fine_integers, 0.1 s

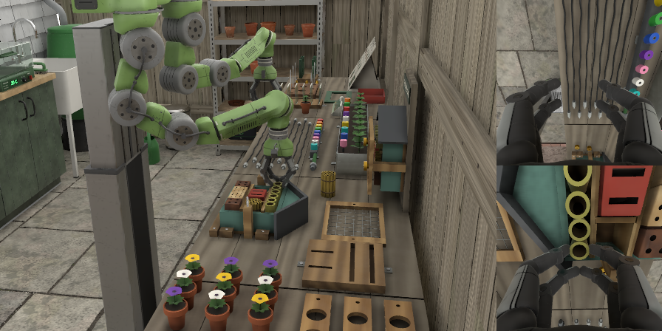R 430 -14 93, 0 1 -100, -100 0 0, 24, tips 19 -19 146, 18 20 146, -18 7 142, -18 -6 142. L 297 568 207, 0 0 -100, 100 -2 0, 56, tips 18 36 146, 18 -36 146, -18 -36 146, -18 36 146. Base. Camera 660 -1654 771, -18 92 -35, 98 19 -3
43004,-1400,9261,-22178,22162,138,2355,1877,-1906,14624,1842,2049,14621,-1842,711,14228,-1842,-613,14185,29700,56786,20722,22382,22002,-47,5649,1826,3633,14619,1842,-3616,14615,-1842,-3643,14631,-1842,3648,14621,0,0,0

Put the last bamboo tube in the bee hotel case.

43002,-1402,9227,-22176,22161,142,988,1877,-1806,14624,1842,1949,14621,-1842,611,14228,-1842,-513,14185,29726,56786,20720,22390,22013,-33,5687,1826,3611,14621,1842,-3646,14619,-1842,-3640,14635,-1842,3618,14628,1,7,2
